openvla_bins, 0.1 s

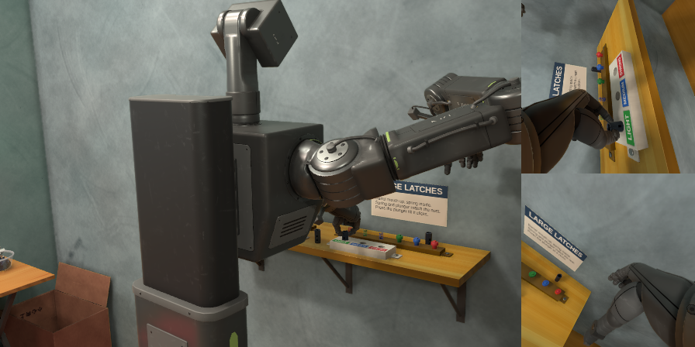R 455 -15 1330, 3 98 20, 67 -17 72, 81, tips 13 -10 103, 18 89 104, 3 90 105, -11 90 102, -24 88 86. L 225 157 1517, 1 71 70, -100 4 -2, 5, tips 13 -26 104, 14 -51 105, 5 -38 53, -8 -35 47, -18 -35 42. Camera 504, -3 -98 -20

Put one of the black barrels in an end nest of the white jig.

128 128 128 128 128 128 255 128 128 128 128 128 128 128 128 128 128 128 128 128 128 128 128 128 128 128 128 128 0 128 128 128 128 128 128 128 128 128 128 128 128 128 128 128
